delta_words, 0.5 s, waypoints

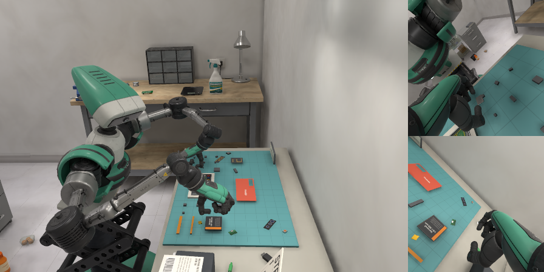R 11 617 807, 0 100 0, 99 0 12, 16, tips 17 25 106, 17 69 107, 6 43 74, -10 40 66, -22 39 60. L -83 732 1304, 0 100 0, 97 0 -24, 16, tips 17 -25 107, 17 -69 107, 6 -43 75, -10 -40 66, -21 -39 59. Base. Camera 752, -2 40 92, 100 4 0

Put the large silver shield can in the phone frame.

R right 0 close 1t500500500i500500500m500500501r500500500l500500500 L left 5 down 16 away 2 ccw 1 close 1t500500500i501501501m500500500r500500500l500500500
